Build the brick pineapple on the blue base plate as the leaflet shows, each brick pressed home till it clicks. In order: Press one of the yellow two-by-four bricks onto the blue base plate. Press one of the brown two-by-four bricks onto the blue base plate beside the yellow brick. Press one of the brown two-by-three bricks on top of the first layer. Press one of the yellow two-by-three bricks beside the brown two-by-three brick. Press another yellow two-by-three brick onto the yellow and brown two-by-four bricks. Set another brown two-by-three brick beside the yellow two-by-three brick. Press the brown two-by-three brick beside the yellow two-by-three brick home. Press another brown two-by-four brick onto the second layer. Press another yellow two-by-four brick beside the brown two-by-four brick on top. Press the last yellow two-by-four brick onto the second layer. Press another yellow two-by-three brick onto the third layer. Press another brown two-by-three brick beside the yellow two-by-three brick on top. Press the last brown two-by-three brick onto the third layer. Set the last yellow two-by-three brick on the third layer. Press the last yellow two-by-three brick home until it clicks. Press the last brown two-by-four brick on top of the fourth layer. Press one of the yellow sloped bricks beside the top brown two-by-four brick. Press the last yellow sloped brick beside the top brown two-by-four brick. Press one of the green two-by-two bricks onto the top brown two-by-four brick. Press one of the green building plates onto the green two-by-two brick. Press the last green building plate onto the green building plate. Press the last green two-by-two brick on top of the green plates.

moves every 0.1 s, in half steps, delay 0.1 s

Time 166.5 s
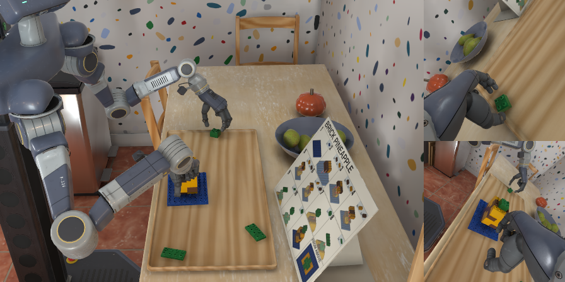C532 R474720526499600503499497600022t517521607i517572608m506543574r490540565l479539559e418690454 L500735648500600500409500542051t515486624i524421625m506421625r490460566l479461560e408716659

R489550387496442499500e491488489
R488550399496446499500e502488494
R489546411497452500500e508486496
R493536434497466500500
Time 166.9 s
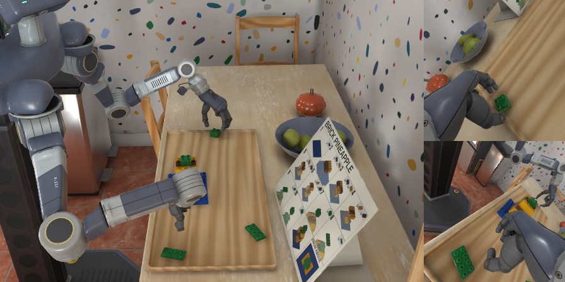C532 R472729505501600502463499593022t517521607i517572608m506543574r490540566l478539560e416688452 L500735648500600500409500542051t515486624i524421625m506421625r490460566l479461560e408716658

R494526457496484499500
R496514478
R497504493497498500500
hold
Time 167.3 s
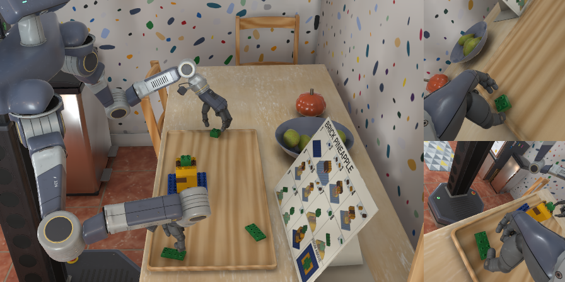C532 R471735495501600500449500586022t517521607i517572608m506543574r490540566l478539560e415687452 L500735648500600500409500542051t515486624i524421625m506421625r490460566l479461560e408716658

hold
R497532500
R494560501
R496552502
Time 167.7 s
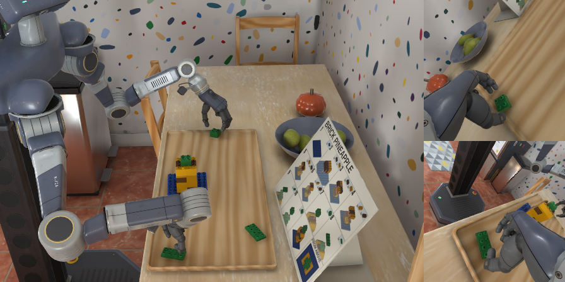C532 R471740495500600500449500586022t517521607i517572608m506543574r490540566l478539560e415690453 L500735648500600500409500542051t515486624i524421625m506421625r490460566l479461560e408716658

R497526500500500500500
hold
hold
hold
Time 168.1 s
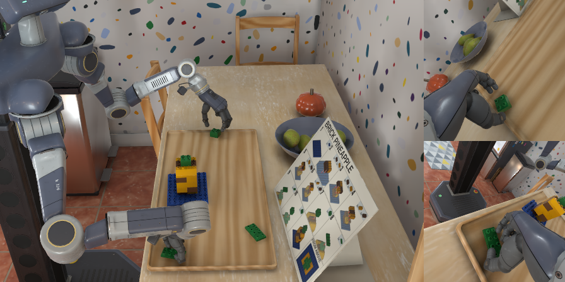C532 R470745495500600500448500586022t517521607i517572608m506543574r490540566l478539560e415692454 L500735648500600500409500542051t515486624i524421625m506421625r490460566l479461560e408716658

R500500500t501505500i501495500
hold
Ri500495500
Rt499498500i500495500
R497500500t499498499i500499499
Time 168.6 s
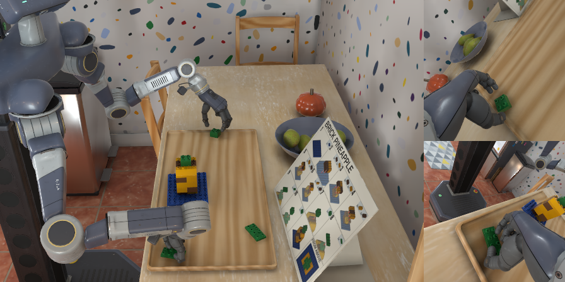C532 R471745495500600500449500586016t517525607i517568608m506543574r490540566l478539560e415692454 L500735648500600500409500542051t515486624i524421625m506421625r490460566l479461560e408716658

Rt500501499i501497499m500500499r500500499l501500499
Rt500503499i500497499m500500497r500500497l501500497
R498496499t500504499i500496499
R497478500m500500497r500500497l500500497e505486493
